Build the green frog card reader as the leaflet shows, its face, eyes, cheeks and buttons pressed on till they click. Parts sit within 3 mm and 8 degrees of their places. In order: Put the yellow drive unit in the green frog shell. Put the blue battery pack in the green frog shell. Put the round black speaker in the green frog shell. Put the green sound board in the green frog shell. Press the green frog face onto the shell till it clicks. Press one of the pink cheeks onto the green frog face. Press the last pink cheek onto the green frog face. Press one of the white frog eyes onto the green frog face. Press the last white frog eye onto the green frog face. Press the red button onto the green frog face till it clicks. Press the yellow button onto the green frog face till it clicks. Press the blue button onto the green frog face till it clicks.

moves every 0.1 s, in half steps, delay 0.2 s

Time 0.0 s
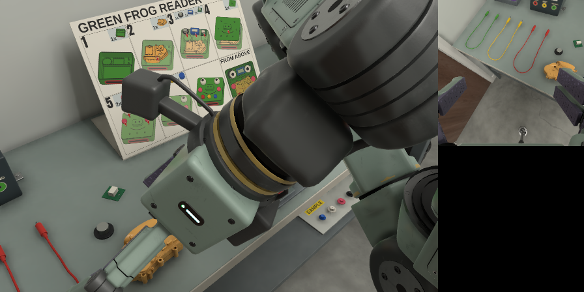C539 R478565300434574512534515593120e525548379

hold
R486510502500498497500
R464526501504494492500
R440548501507482478500
R426564500514466464500
R419570500519450458500e435558495
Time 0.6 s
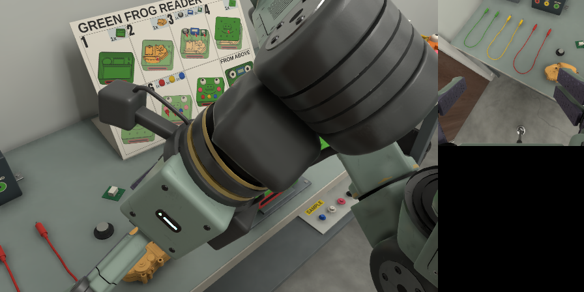C539 R474569300437577511532512594120e524549379

R420568502522438461500e433564492
R422566501521432469500
R422568501520426480500e464546494
R419570500521424490500e480536501
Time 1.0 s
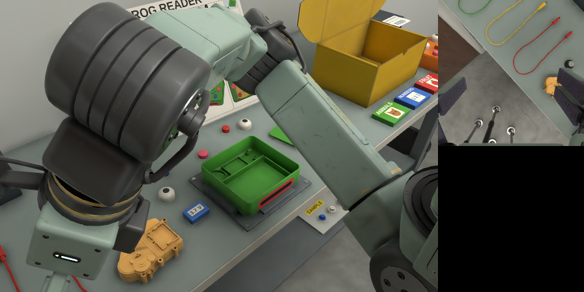C539 R458582300458591504496494600120e512560378

R417570505523424502500e483538501
R417570507525424508500e479550503
R421574512528424508500
R434574524532424507500
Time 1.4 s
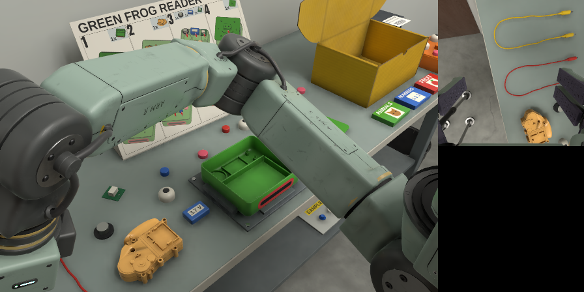C539 R441597301464593498447481582120e505568377

R454574542534428506500
R488562560534430503500
R525546573536430499500
R553526575533430493500
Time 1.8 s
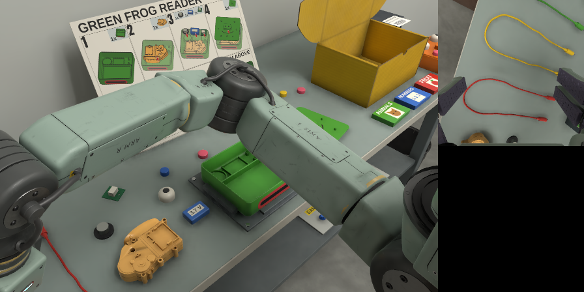C539 R429612307462592499414465538120e503578378

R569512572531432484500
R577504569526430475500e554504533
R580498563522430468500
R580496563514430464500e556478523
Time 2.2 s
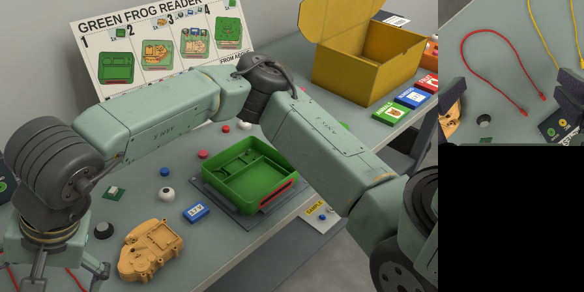C539 R440617322468595502406469485120e515580387

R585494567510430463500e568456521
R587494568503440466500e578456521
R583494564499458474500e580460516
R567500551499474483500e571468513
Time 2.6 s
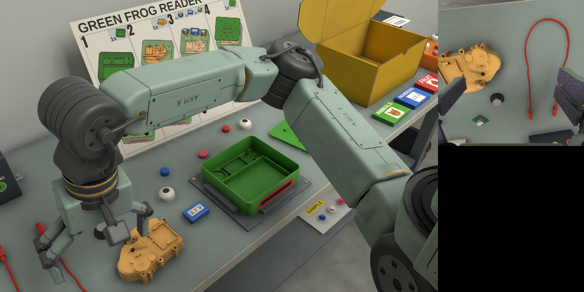C539 R457617335490599502421493439120e527577393

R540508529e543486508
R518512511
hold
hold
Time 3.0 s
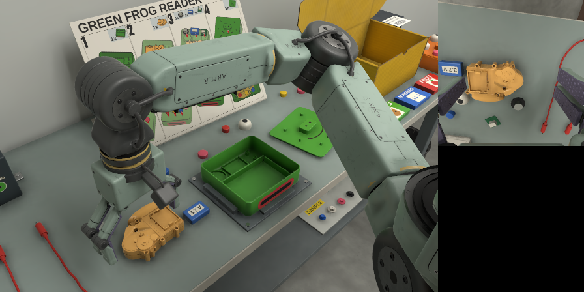C539 R468618344499600500432499427120e541571396

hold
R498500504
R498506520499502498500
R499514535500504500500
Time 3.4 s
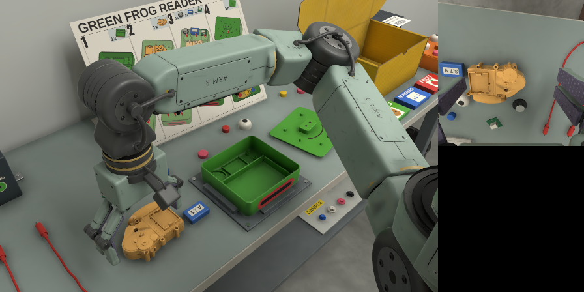C539 R469618344500600500432500427120e542572396

R500520540500506500500
R499522533500506500500
R499526524502506499500
R499530517
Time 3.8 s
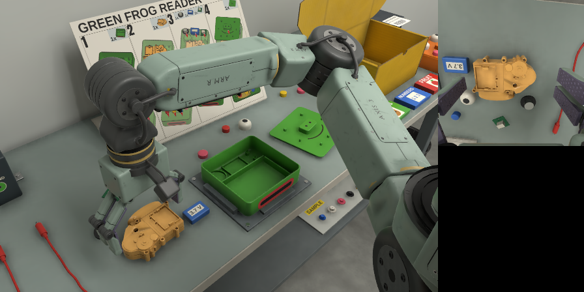C539 R468621351500600500430500429120e544574397

R499536508500502500500
R500540503
R502534499
R502522499
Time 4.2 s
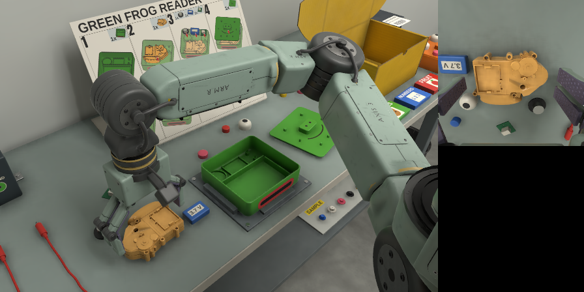C539 R468628354501600500428500431120e546577398

R500510500
hold
hold
R500498500500500500478
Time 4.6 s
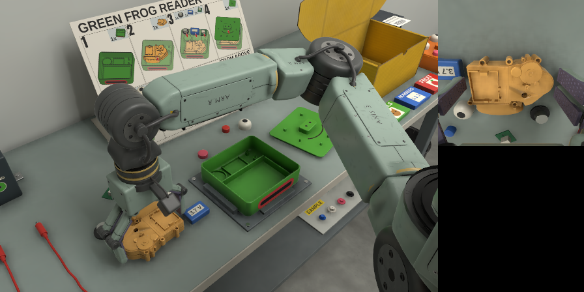C539 R468632354500600500428500431120e546580399

hold
R500500500
hold
hold
hold
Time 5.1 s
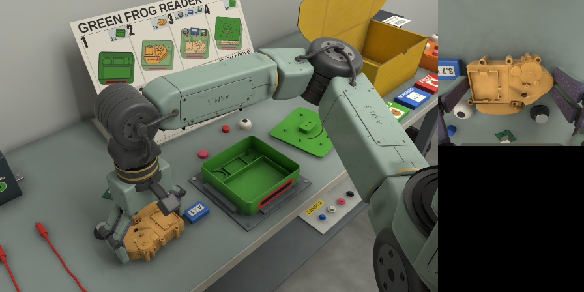C539 R468632354500600500428500431110e546580399

hold
hold
hold
hold
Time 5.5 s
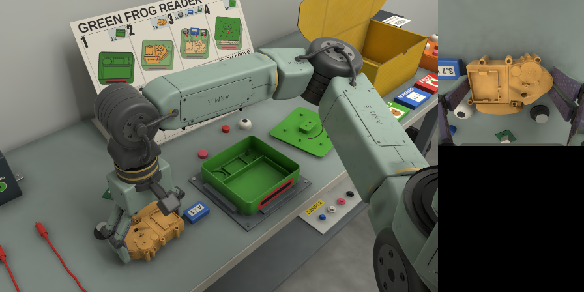C539 R468632354500600500428500431109e546580399

R500480500500502500500
R505460503501508502500
R518446511502532506500
R531444521504560507500
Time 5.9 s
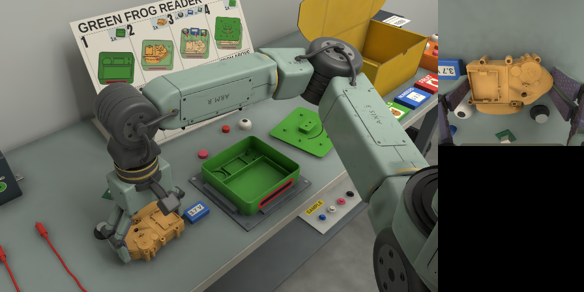C539 R468631354500600500428500431108e546579399

R538454526502576509500
R539468527501580507500
R539478527498582507500
R538480526498582507500
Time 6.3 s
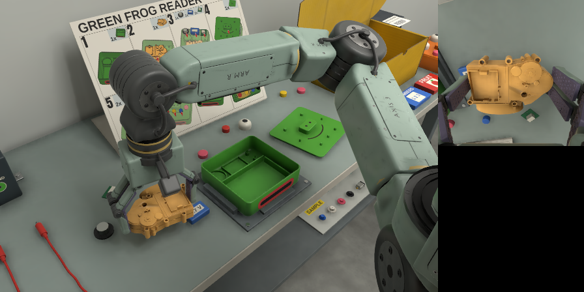C539 R473620358496600503408497461108e555571398

R540482526498582507500
R540484526497580505500
R542488528495580504500e554484486
R543488529494582502500e546504492
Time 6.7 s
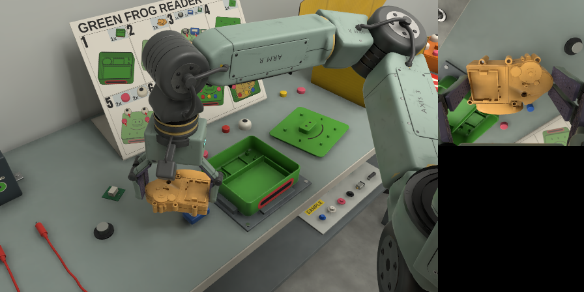C539 R481616363492600505402492518108e568565396

R542490528494582500500e546502492
R542490528494582500500
R542490528496584501500
R542490528496582501500e546500487
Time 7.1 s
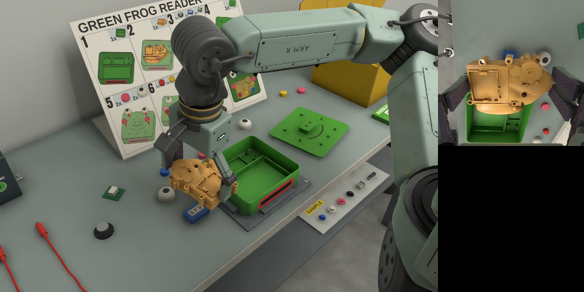C539 R490613369493600505428491569108e579564394

R543490529496582501500e543510489
R542492528494580500500
R542492528494582500500
R545494528494584500500e541502483
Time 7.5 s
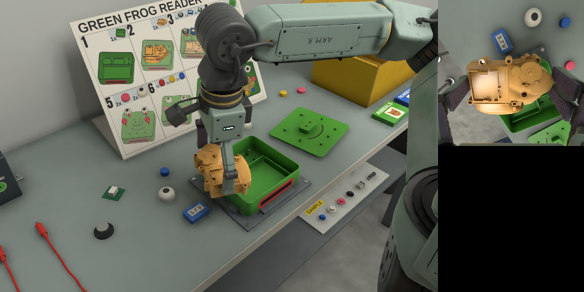C539 R499611375495600505479494598108e589563390

R543496529494582500500e538508486
R543502529495578497500e537494479
R547510531495574497500e542486469
R549522530496566498500
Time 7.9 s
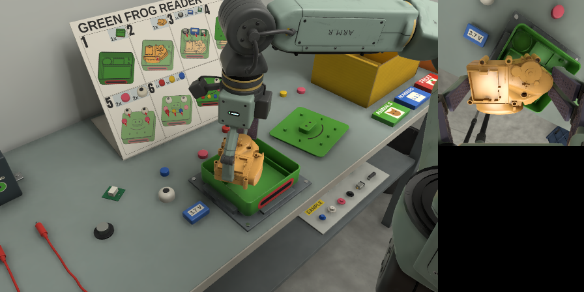C539 R508610381498600503537498593108e598562386

R534532521499542498500
R513536510
R501524502
R500508500500500500500
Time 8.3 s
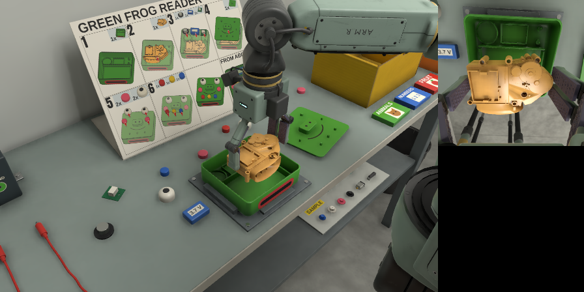C539 R517614386500600500574500567108e606560381

hold
hold
R500512497
R502524493
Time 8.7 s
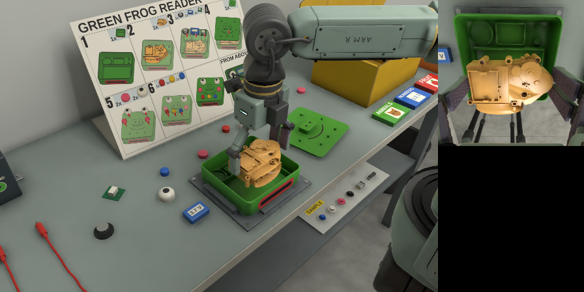C539 R517617387500600500575500566108e607561381

R502534496
R502534499
R500532500
R500528500
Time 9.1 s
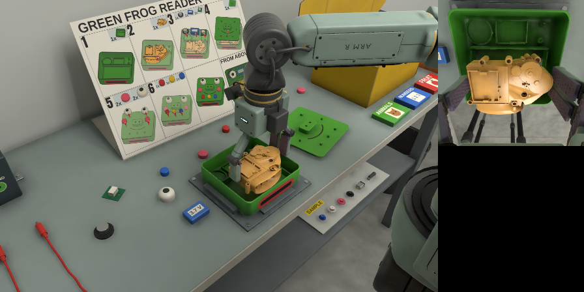C539 R517622386500600500575500566108e607563382

R500522500
R500516500
R500512500
R500508500
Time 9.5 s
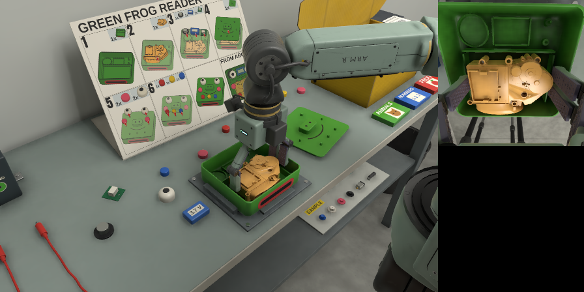C539 R517628386500600500575500566108e607565383

hold
hold
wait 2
R500500500500500500510
R500500500500500500504
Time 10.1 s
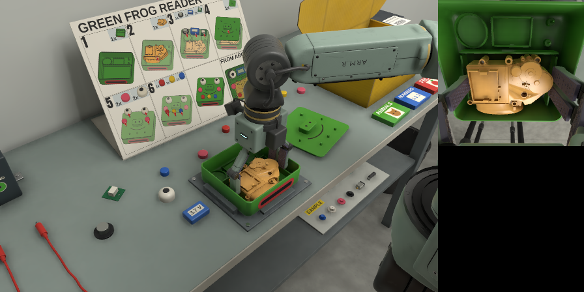C539 R517629386500600500575500566108e607566383

hold
R500498500
hold
hold
